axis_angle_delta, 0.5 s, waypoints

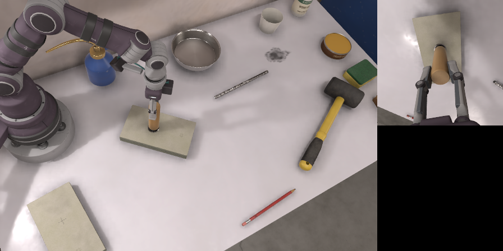R 270 98 127, 0 0 -100, -17 99 0, 25. Camera 388 -276 790, -4 47 -88, 95 28 11

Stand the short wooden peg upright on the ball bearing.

position: 0.0 0.0 -0.9; gripper: 1.5
